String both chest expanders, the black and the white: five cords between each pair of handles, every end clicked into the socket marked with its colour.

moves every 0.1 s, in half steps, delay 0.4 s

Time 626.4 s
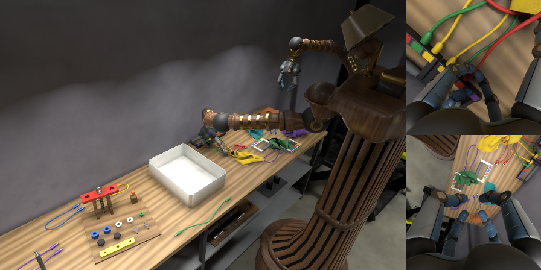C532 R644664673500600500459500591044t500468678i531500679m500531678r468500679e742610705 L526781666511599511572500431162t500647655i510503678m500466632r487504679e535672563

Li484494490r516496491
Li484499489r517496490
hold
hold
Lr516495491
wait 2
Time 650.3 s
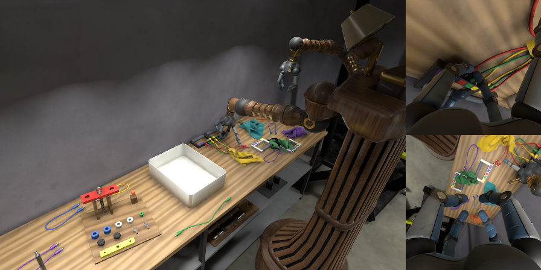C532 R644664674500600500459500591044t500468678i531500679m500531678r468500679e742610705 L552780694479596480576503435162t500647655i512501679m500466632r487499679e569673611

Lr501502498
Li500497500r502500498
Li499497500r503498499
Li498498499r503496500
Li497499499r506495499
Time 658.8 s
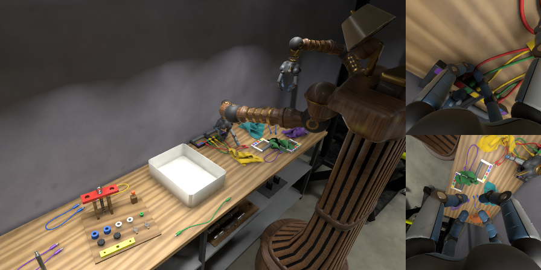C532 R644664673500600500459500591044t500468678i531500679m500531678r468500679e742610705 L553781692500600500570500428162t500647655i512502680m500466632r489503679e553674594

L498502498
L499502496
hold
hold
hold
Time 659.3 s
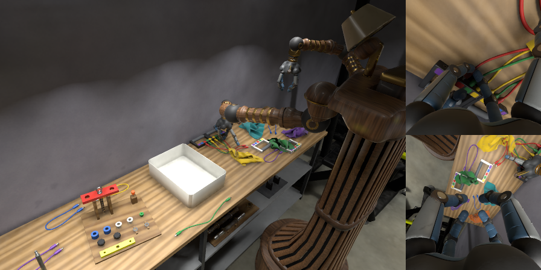C532 R644664673500600500459500591044t500468678i531500679m500531678r468500679e742610705 L553781692500600500570500428162t500647655i511502680m500466632r489501679e553674594

Li508500501r492500501
hold
Lr492500501
Li508499501r491499501
Li508498502r492498502
Li506498502r497498502
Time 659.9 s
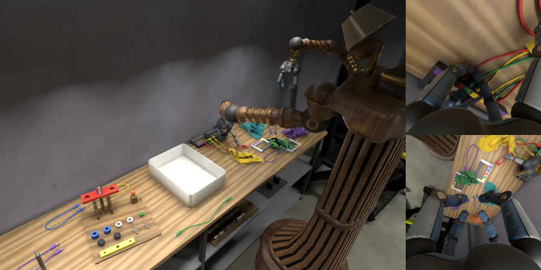C532 R644664674500600500459500591044t500468678i531500679m500531678r468500679e742610705 L553781692500600500570500429162t500647655i512501680m500466632r488500678e552674594

Li502499502r501496502
Li494500500r506495500
Li492500499r505494500
Li492501499r503494500
L500500498i492502498r500496501
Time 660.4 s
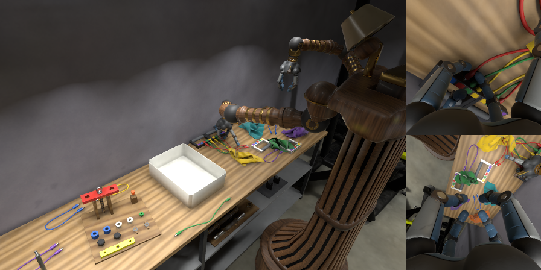C532 R644664673500600500459500591044t500468678i531500679m500531678r468500679e742610705 L553781692500600500570500429162t500647655i520499680m500466632r483501678e552674594

Lr498497500
Li496503497r496498500
L500504498i502502499r492499501
L500504500i508500501r492499501
L500504500500498500500i508498501r492500501
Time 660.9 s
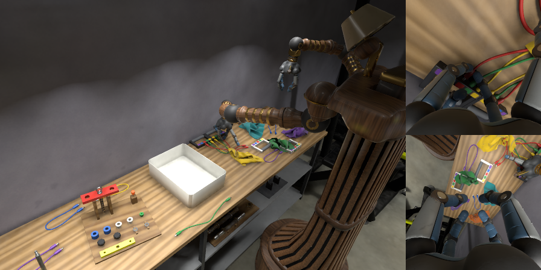C532 R644664674500600500459500591044t500468678i531500679m500531678r468500679e742610705 L553781692500600500570500429162t500647655i513500681m500466632r487498680e552674593

Li509495502r492500502
Li509494503r493500504
L497502496i508494504r500500502
Li502496503r506499500
Li492499499r508499499
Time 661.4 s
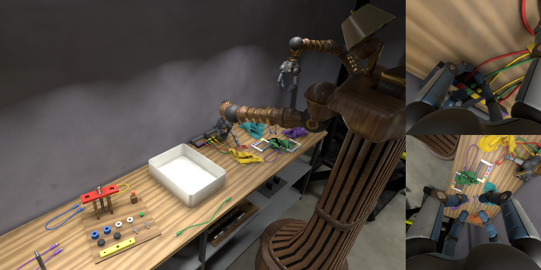C532 R644664674500600500459500591044t500468678i531500679m500531678r468500679e742610705 L553782692500600500571500429162t500647655i515502679m500466632r483500677e553675594

Li492501499r508500499
L499506496500500500500i490503497r508500499
L499504496i488505495r510500497
Li486505493r514499494
Lr516499491
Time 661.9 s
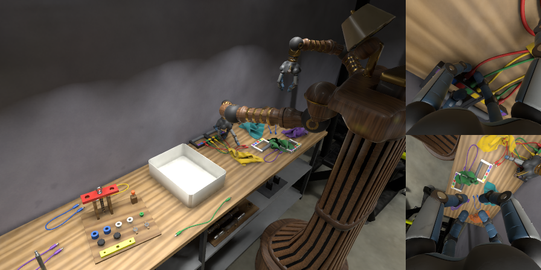C532 R644664673500600500459500591044t500468678i531500679m500531678r468500679e742610705 L553781692500600500571500429162t500647655i515498680m500466632r486500679e552675594

Li488501494r515498491
Lr514499492
hold
hold
L500502498i489500494
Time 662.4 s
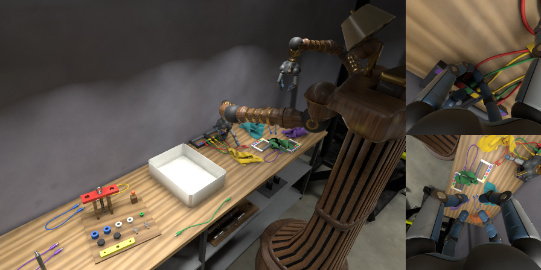C532 R644664673500600500459500591044t500468678i531500679m500531678r468500679e742610705 L553781692500600500571500429162t500647655i513501681m500466632r489501680e552675594

L498498498
L498496498498500502500
L498494500495500505500
L498492500495500507500i488500494
L498490502495500507500i488501494
Li488501494
Li488501494
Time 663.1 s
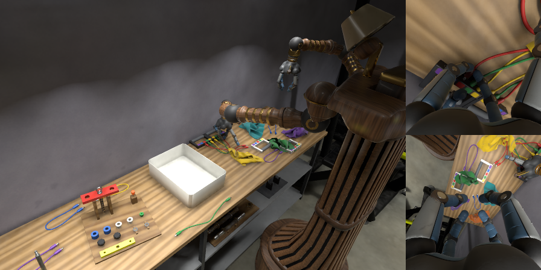C532 R644664674500600500459500591044t500468678i531500679m500531678r468500679e742610705 L552781692499600499571500429162t500647655i514502681m500466632r489502680e552674594

L498498498i493500497r507497496
Li492500496
hold
hold
hold
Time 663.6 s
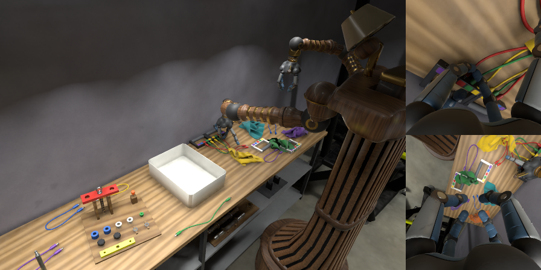C532 R644664673500600500459500591044t500468678i531500679m500531678r468500679e742610705 L552780693496600496570500429162t500647655i510505679m500466632r493502678e555673597

Li507500501r492500501
Li508500501
hold
Li508500501r493500501
Li502498500r497499500
Li500496499
Li498496499r498498500
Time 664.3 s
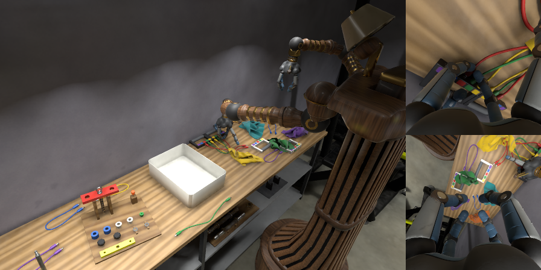C532 R644664674500600500459500591044t500468678i531500679m500531678r468500679e742610705 L552780693496600496570500429162t500647655i515506680m500466632r487502678e555673597

Li498498499r498497501
Lr498496501
Li499500500r497496502
Lr497497503
Lr497500503
Lr497502502
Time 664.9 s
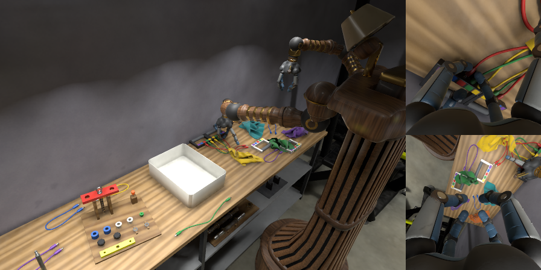C532 R644664674500600500459500591044t500468678i531500679m500531678r468500679e742610705 L552780693496600496570500429162t500647655i517502679m500466632r484501678e555673597

L499502494503500495500r497504501
L501506492507500493500r498505500
L501506494507500495500r499504498
L501506496r498501498
L501504496502500498500r499498499
Lr499496501
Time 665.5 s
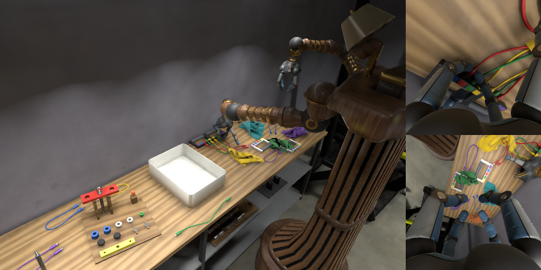C532 R644664674500600500459500591044t500468678i531500679m500531678r468500679e742610705 L552780693497600497571500429162t500647655i516502679m500466632r483501680e554674596

Lr501494502
Lr503492501
Lr504491501
Lr501492501
Lr497494502
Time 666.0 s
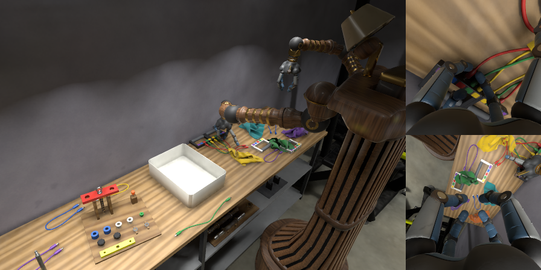C532 R644664674500600500459500591044t500468678i531500679m500531678r468500679e742610705 L552782692500600500571500429162t500647655i516502679m500466632r484503677e552675593

Lr493497502
Li497497499r491496501
hold
Li498498500r491496501
Lr493496502
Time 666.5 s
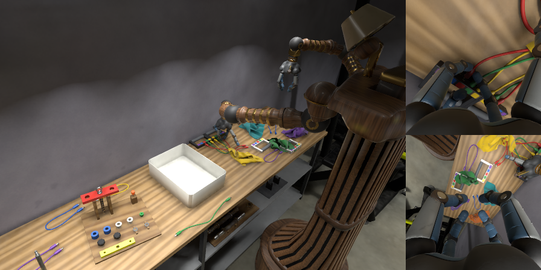C532 R644664673500600500459500591044t500468678i531500679m500531678r468500679e742610705 L552782692500600500571500429162t500647655i517502679m500466632r488498679e552675593

Lr494496503
Lr500496502
Lr506496500
Lr508497499
Li500501499r508497499
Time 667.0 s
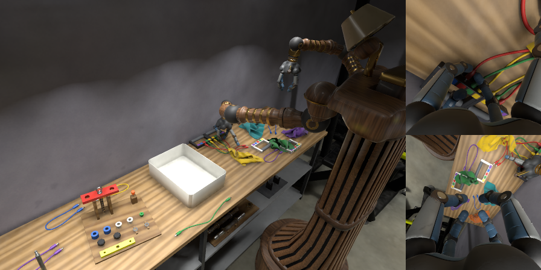C532 R644664674500600500459500591044t500468678i531500679m500531678r468500679e742610705 L553782692500600500571500429162t500647655i515499679m500466632r483498677e552675594

Lr506498499
Li498501498r503498499
Li496501497r500499498
Li495500497r492499501
Li494499497r492499501
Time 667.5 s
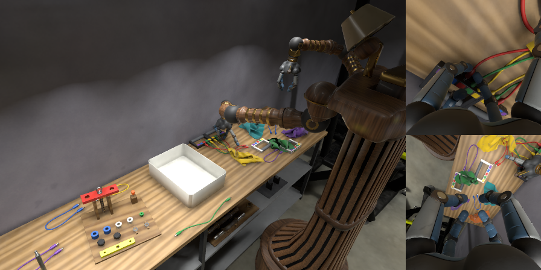C532 R644664673500600500459500591044t500468678i531500679m500531678r468500679e742610705 L552781692500600500571500429162t500647655i516500680m500466632r487497679e552675593

Li494498498r492499501
L498500498i495498499r492500501
Li498497501r494500502
Li501497502r497499503
Li505497503r505498501
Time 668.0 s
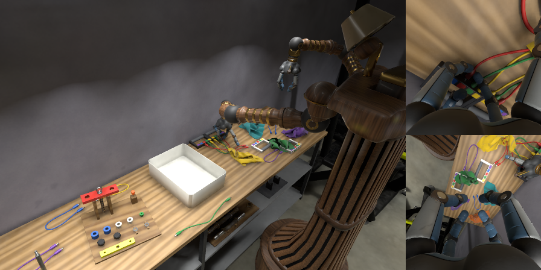C532 R644664674500600500459500591044t500468678i531500679m500531678r468500679e742610705 L552782692500600500571500429162t500647655i513501677m500466632r485498678e552675594

Li507499503r508497499
Li508502502r508497499
Li506504500r508496498
Li505506500r506495498
Li500506498r503495497
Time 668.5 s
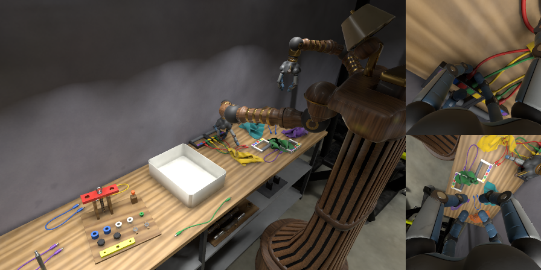C532 R644664674500600500459500591044t500468678i531500679m500531678r468500679e742610705 L552781692500600500571500429162t500647655i514498680m500466632r484499679e552675594

Li495504497r495495500
Li490500497r492497501
Li494497499r492498501
Li496494500r491500501
Li498491501r492501502
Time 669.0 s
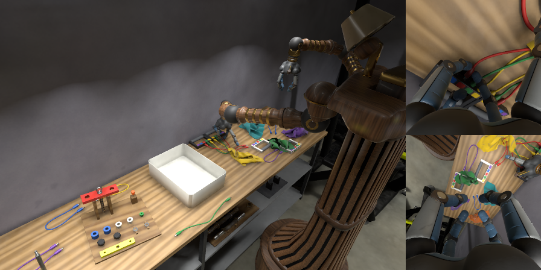C532 R644664673500600500459500591044t500468678i531500679m500531678r468500679e742610705 L552782692500600500571500429162t500647655i519504679m500466632r490497678e552675593

Li500490501r493502503
Li501492501r499503502
Li502498501r507503500
Li504505500r507505499
Li506509500r506504500
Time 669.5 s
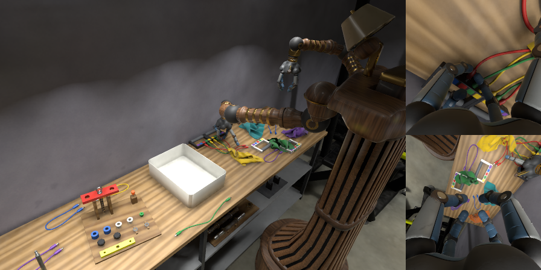C532 R644664674500600500459500591044t500468678i531500679m500531678r468500679e742610705 L552782693500600500571500429162t500647655i513497679m500466632r482497677e553675594

Li508513501r503503500
Li508513500r499500500
Li505511499r495497500
Li502504499r492494501
Li496494500r492495501
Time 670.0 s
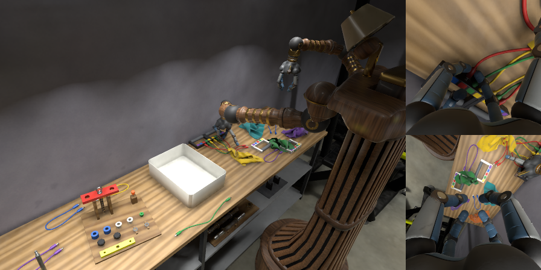C532 R644664674500600500459500591044t500468678i531500679m500531678r468500679e742610705 L552782692500600500571500429162t500647655i518498679m500466632r487503679e552675593

Li495491500r492495501
Li495492500
Lr494497502
Lr497498503
Lr504499501
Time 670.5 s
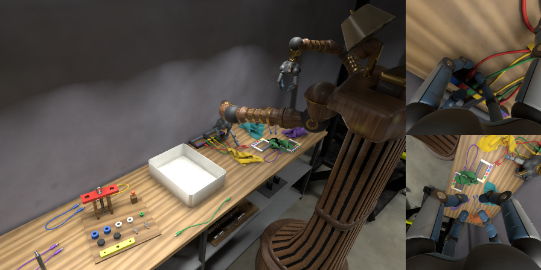C532 R644664674500600500459500591044t500468678i531500679m500531678r468500679e742610705 L552782692500600500571500429162t500647655i521506679m500466632r482500678e552675594

Lr508500499
Lr508501499
L503494495r507502499
L507490493500502500500r502502500
L505496493i499500500r498502499e503494508
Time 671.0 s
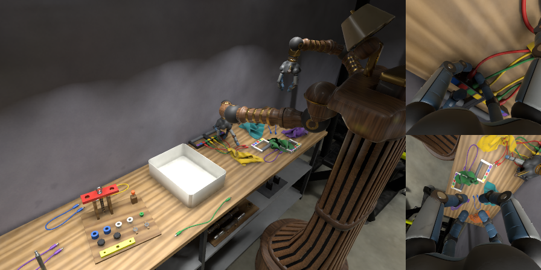C532 R644664674500600500459500591044t500468678i531500679m500531678r468500679e742610705 L552782692500600500571500429162t500647655i517500679m500466632r482499679e553675594

L503502495r493501501e507500509
L502502500r495499500
hold
hold
Li501500500
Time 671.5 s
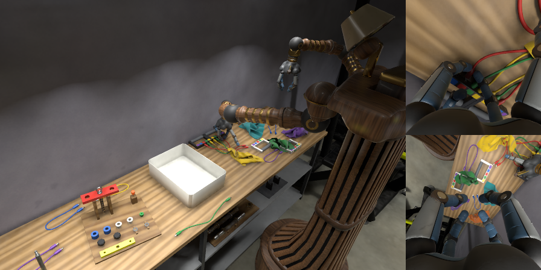C532 R644664673500600500459500591044t500468678i531500679m500531678r468500679e742610705 L553781691500600500570500429162t500647655i517500679m500466632r487501678e552674593

hold
hold
hold
hold
Li492500499r508500499
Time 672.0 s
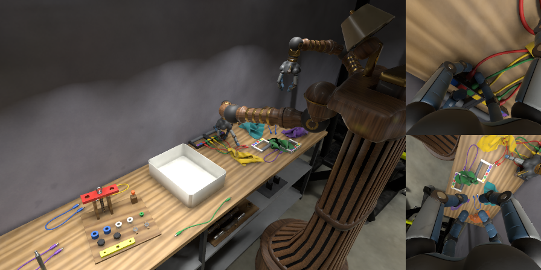C532 R644664674500600500459500591044t500468678i531500679m500531678r468500679e742610705 L553782692500600500570500429162t500647655i517500679m500466632r483500678e552674593

hold
Li492500499r508500499
Li492500499r508500499
Lr508499499
Li492500498
Li488499495r512499495
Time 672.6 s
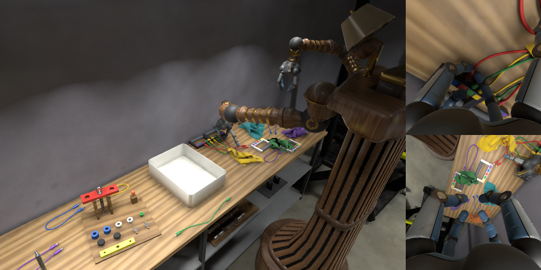C532 R644664674500600500459500591044t500468678i531500679m500531678r468500679e742610705 L553782692500600500570500429162t500647655i514500679m500466632r486500679e552674593

Li485499492r515498492
Li486499492r513498493
hold
hold
hold
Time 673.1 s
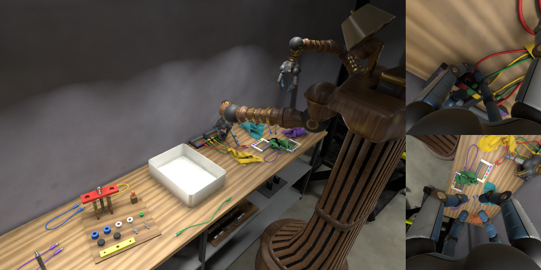C532 R644664673500600500459500591044t500468678i531500679m500531678r468500679e742610705 L553781692500600500570500429162t500647655i513500682m500466632r487500682e552674593

L499500496
hold
L498498498
hold
hold
hold
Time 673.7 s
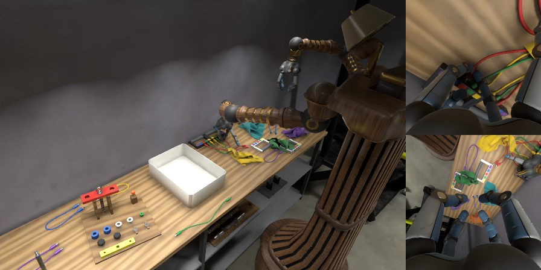C532 R644664674500600500459500591044t500468678i531500679m500531678r468500679e742610705 L553781692500600500570500429162t500647655i513500681m500466632r487500681e552674593

L499498496
L499496496
L497494494
L497494494
L495496495
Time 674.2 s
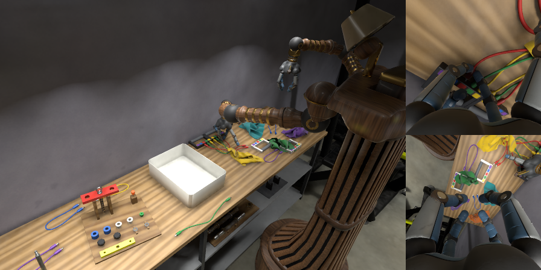C532 R644664674500600500459500591044t500468678i531500679m500531678r468500679e742610705 L552781692500600500570500429162t500647655i513500681m500466632r487499681e552674593

L493496495i502499500r496500500
L493496495i503498500r492500501
L495496497i506497500
Li505496500r497500501
Li503497500r502500500
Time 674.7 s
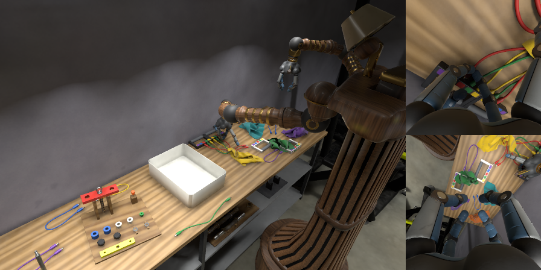C532 R644664673500600500459500591044t500468678i531500679m500531678r468500679e742610705 L552780691500600500570500429162t500647655i509501679m500466632r492500679e551674592

Li499500500r504500499
Li497502500r504500499
Li496502500
Li496502500
Li495503500
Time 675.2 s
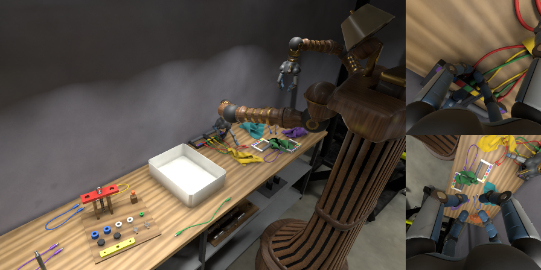C532 R644664674500600500459500591044t500468678i531500679m500531678r468500679e742610705 L551780691500600500570500429162t500647655i514497679m500466632r488500680e550673592

Li495503499
Li495503499
Li497501498
Li500499498
Li503497500
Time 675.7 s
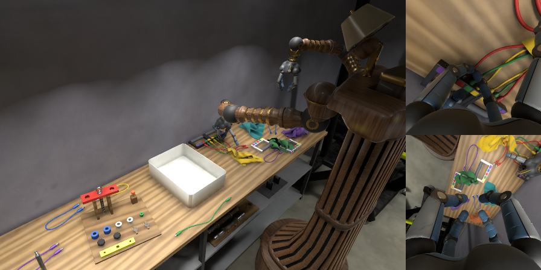C532 R644664674500600500459500591044t500468678i531500679m500531678r468500679e742610705 L551780691500600500570500429162t500647655i509501679m500466632r490500679e550673592

Li508499501r492500501
L500498498i508501501
Li508502501r492500501
Li506500500r495500500
Li504498500
